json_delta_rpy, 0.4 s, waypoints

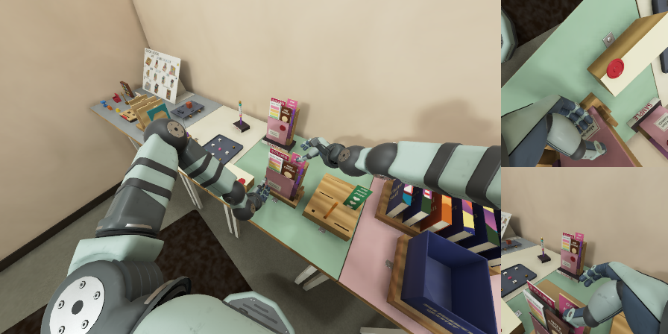R 581 39 264, 9 66 -75, 100 -8 4, 50, tips 12 8 104, 20 70 105, 5 71 105, -9 34 55. L 534 144 85, 99 -11 1, -1 2 100, 31, tips 12 -7 105, 18 -50 104, 3 -51 104, -9 -48 98. Base. Camera 127 31 672, 61 26 -75, 39 -92 0

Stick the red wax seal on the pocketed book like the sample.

{"right": {"position": {"x": 0.2, "y": 0.1, "z": -0.1}, "thumb": {"thumb_x": 0.1, "thumb_y": 0.4, "thumb_z": 0.0}, "index": {"index_x": 0.0, "index_y": -0.1, "index_z": 0.0}, "middle": {"middle_x": 0.0, "middle_y": -0.1, "middle_z": 0.0}, "ring": {"ring_x": 0.0, "ring_y": 0.1, "ring_z": -0.2}}, "left": {"position": {"x": -17.1, "y": 17.6, "z": 16.9}, "rotation": {"roll": -0.8, "pitch": 15.2, "yaw": 2.5}, "grip": 0.36, "thumb": {"thumb_x": 0.0, "thumb_y": -0.4, "thumb_z": 0.0}, "index": {"index_x": 0.0, "index_y": 1.7, "index_z": -0.1}, "middle": {"middle_x": -0.1, "middle_y": -0.3, "middle_z": 0.9}, "ring": {"ring_x": 0.0, "ring_y": -0.2, "ring_z": 0.1}}, "base": {"forward": -0.1, "left": -0.1, "turn_left": 0.0}}
